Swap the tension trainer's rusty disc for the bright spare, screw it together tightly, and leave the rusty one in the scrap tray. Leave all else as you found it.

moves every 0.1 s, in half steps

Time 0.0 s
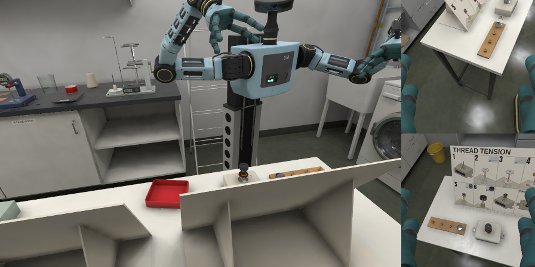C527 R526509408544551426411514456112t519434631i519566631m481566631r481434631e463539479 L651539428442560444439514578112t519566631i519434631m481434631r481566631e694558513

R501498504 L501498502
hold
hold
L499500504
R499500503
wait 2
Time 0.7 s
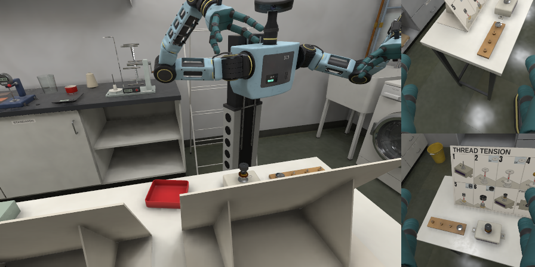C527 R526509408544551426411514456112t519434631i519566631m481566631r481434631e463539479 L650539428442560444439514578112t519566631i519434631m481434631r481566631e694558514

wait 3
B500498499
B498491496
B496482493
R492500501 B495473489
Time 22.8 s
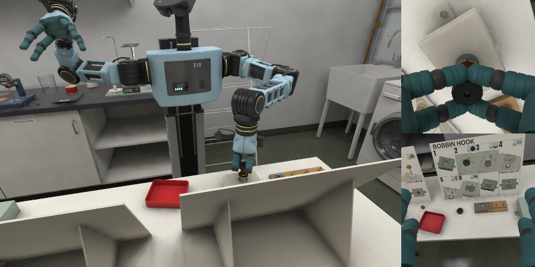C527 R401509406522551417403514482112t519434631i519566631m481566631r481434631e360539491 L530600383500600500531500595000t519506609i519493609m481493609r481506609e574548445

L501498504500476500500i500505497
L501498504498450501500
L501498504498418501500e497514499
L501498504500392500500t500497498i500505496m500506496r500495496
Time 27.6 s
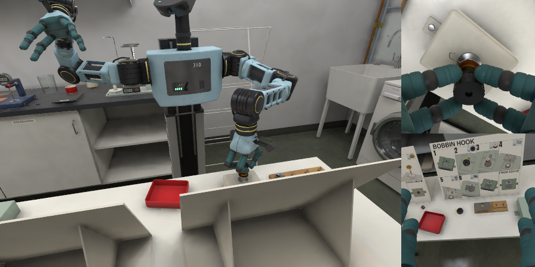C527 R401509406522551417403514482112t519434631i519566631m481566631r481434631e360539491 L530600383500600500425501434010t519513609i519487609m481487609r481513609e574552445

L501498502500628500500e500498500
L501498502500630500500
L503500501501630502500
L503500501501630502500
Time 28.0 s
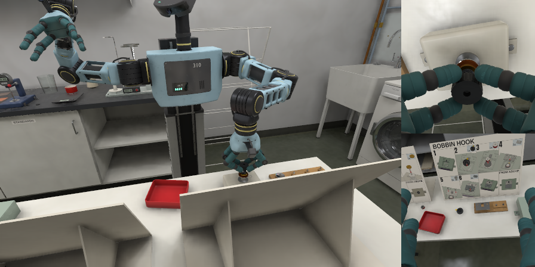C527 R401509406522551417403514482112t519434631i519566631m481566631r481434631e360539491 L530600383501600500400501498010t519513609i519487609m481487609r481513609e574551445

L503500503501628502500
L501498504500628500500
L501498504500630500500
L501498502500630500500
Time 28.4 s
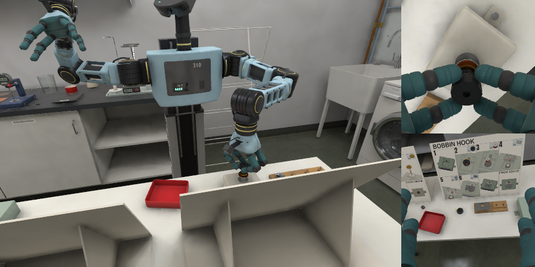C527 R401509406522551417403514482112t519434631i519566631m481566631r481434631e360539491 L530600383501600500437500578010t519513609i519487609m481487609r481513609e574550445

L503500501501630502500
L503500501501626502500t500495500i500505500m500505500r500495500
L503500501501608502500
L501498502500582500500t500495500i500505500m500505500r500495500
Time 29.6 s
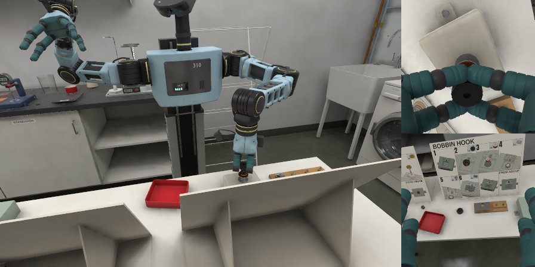C527 R401509406522551417403514482112t519434631i519566631m481566631r481434631e360539491 L530600383500600500527500596000t519506608i519494609m481493609r481506608e575549445

L501498502498418501500t500497498r500496497
L501498504498392501500i500504498r500495497
L501498504498376501500t500497499i500504497m500506496
L501498504500372500500r500494496
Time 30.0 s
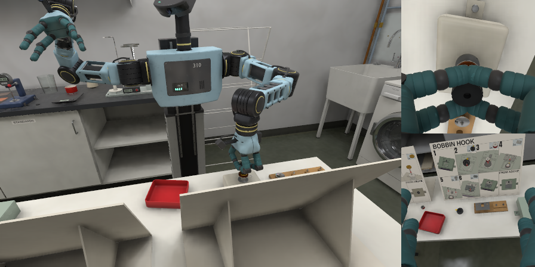C527 R401509406522551417403514482112t519434631i519566631m481566631r481434631e360539491 L530600383500600500458500591000t519504608i519496608m481494609r481505608e575549445

L501498504500370500500m500507495
L501498504500370500500t500497498
L501498504500370500500
L501498504500372500500e496514501
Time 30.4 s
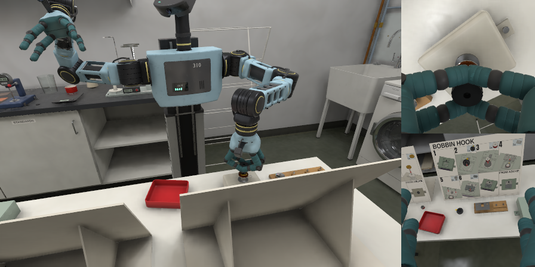C527 R401509406522551417403514482112t519434631i519566631m481566631r481434631e360539491 L530600383500600500405500532000t519504608i519496608m481494609r481505608e574550445

L501498504499372498500
L501498504499370498500
L501498504499370498500
L502498506498370501500
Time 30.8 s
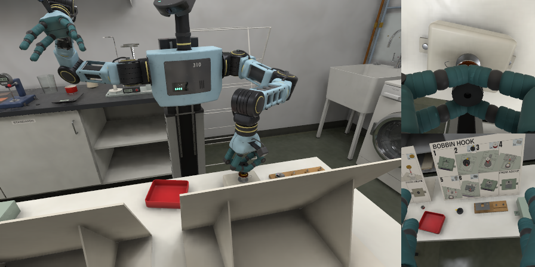C527 R401509406522551417403514482112t519434631i519566631m481566631r481434631e360539491 L530600383500600501407501463000t519504608i519496608m481494609r481505608e573552445

L502498506498370501500
L502498506500372500500
L501498504500372500500
L501498504500370500500
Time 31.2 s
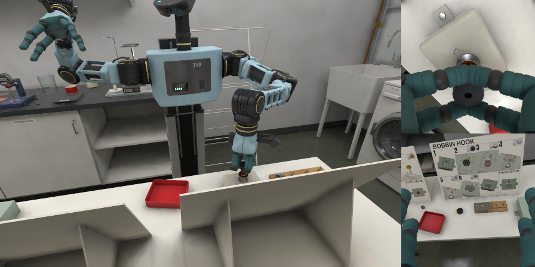C527 R401509406522551417403514482112t519434631i519566631m481566631r481434631e360539491 L530600383500600500472500404000t519504608i519496608m481496608r481504607e573554445

L501498504500370500500
L501498504500370500500
L501498504499370498500
L501498504499370498500
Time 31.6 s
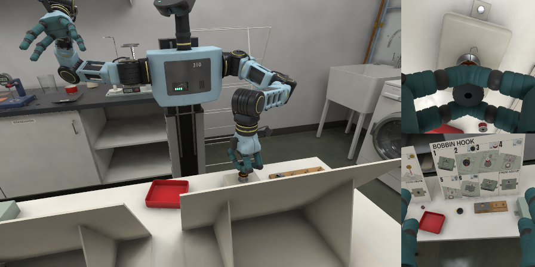C527 R401509406522551417403514482112t519434631i519566631m481566631r481434631e360539491 L530600383500600500551500414000t519504608i519496608m481496608r481504607e573555445

L501498504500372500500
L501496504498372501500e494516500
L501496504500370500500
L501498504500370500500
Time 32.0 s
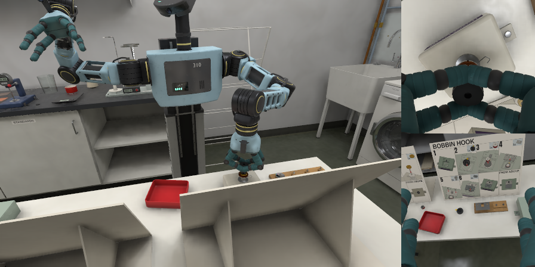C527 R401509406522551417403514482112t519434631i519566631m481566631r481434631e360539491 L530600383500600500594500467000t519504608i519496608m481496608r481504607e572558446

L499498504500370500500
L501498504498374501500i500505497m500505497
L501498504498392501500t500500499i500502498m500502498r500499498
L501498504498420501500t500505500i500496500m500496500r500505500
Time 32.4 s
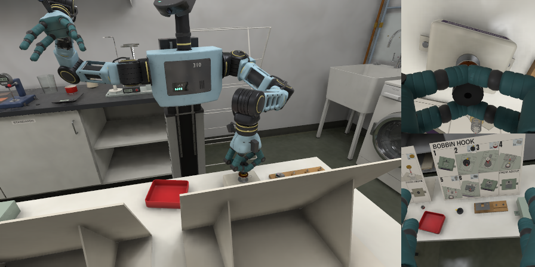C527 R401509406522551417403514482112t519434631i519566631m481566631r481434631e360539491 L530600383500600500591500542000t519504608i519496608m481496608r481504607e571560446

L501498504500474500500t500509501i500491501m500492501r500509502
L501498504500528500500t500509501i500491501m500491501r500509502
L501498504500576500500t500506501i500492501m500492501r500508502
L501498504500608500500t500502501i500497501m500496501r500504501
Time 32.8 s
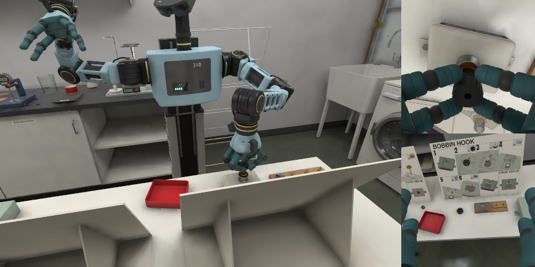C527 R401509406522551417403514482112t519434631i519566631m481566631r481434631e360539491 L530600383500600500592500538009t519513609i519488609m481487609r481512609e571560446

L501498502500624500500m500499500r500501500
L501498502500628500500
L501500502500628500500m500501500
L501498502500630500500r500499500
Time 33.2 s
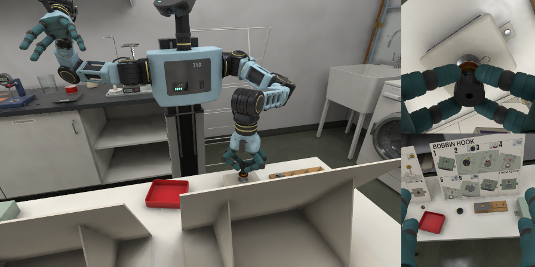C527 R401509406522551417403514482112t519434631i519566631m481566631r481434631e360539491 L530600383500600501592500462011t519514609i519487609m481486609r481514609e572557445

L503498501500630500500
L503498503500630500500
L503498503501628502500
L501500504501628502500
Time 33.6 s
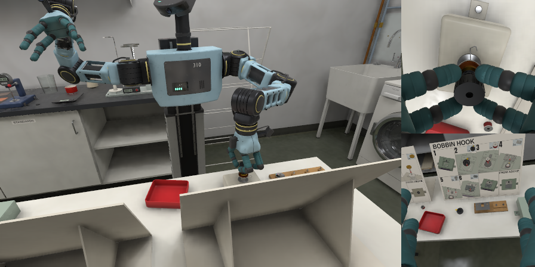C527 R401509406522551417403514482112t519434631i519566631m481566631r481434631e360539491 L530600383500600501527501404011t519513609i519487609m481487609r481513609e573555445

L501500502500630500500
L501498502498630501500
L501498502498630501500
L501498502501628502500e500498500
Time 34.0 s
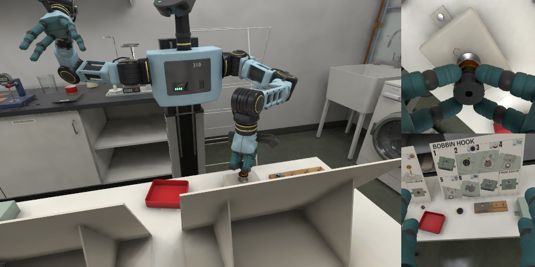C527 R401509406522551417403514482112t519434631i519566631m481566631r481434631e360539491 L530600383500600500448500414011t519513609i519487609m481487609r481513609e574553445

L503498503500628500500
L501498504500630500500
L501500502498630501500
L501500502500630500500
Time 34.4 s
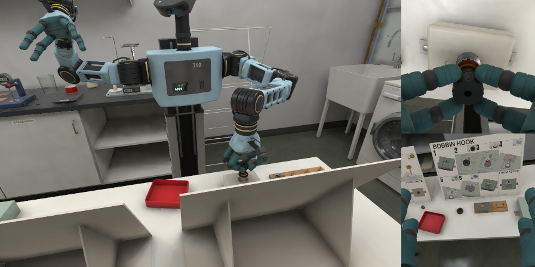C527 R401509406522551417403514482112t519434631i519566631m481566631r481434631e360539491 L530600383500600500402500478011t519513609i519487609m481487609r481513609e574552445

L503500501500628500500
L503498501500628500500
L503498501501628502500
L501498504501630502500
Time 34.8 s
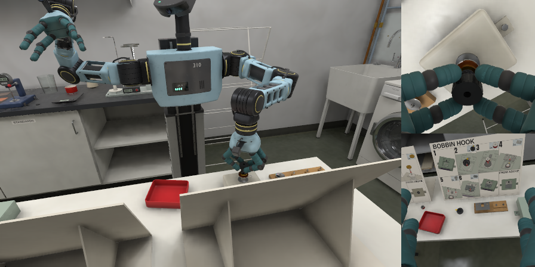C527 R401509406522551417403514482112t519434631i519566631m481566631r481434631e360539491 L530600383500600500417500555011t519513609i519487609m481487609r481513609e574550445

L501498504501630502500
L501498504500630500500
L503500501500628500500
L503500501500626500500t500495500i500505500m500505500r500495500
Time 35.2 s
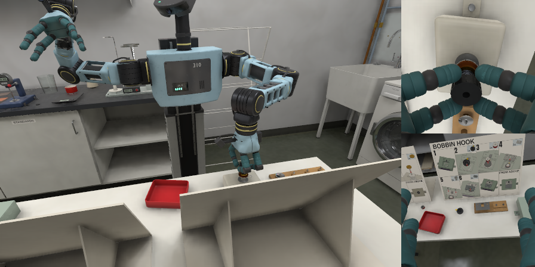C527 R401509406522551417403514482112t519434631i519566631m481566631r481434631e360539491 L530600383500600500483500598011t519513609i519487609m481487609r481513609e575549445

L503498501500608500500
L501498502500584500500t500495500i500505500m500505500r500495500
L501498504500548500500t500495500i500505500m500505500r500495500
L501500504500522500500t500499500i500501500m500501500r500499500
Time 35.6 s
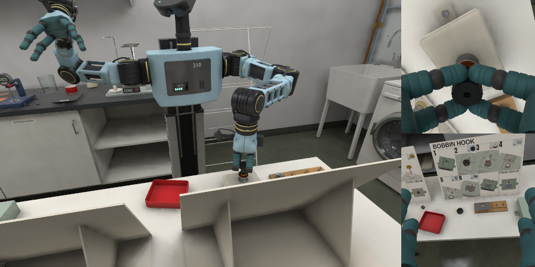C527 R401509406522551417403514482112t519434631i519566631m481566631r481434631e360539491 L530600383500600500530500596000t519507610i519492610m481493609r481507609e575548445

Lt500498498i500504498m500503498r500497498
Lt500496497i500506496m500506496r500494496
hold
L501498502500496500500t500497498m500505497r500495497
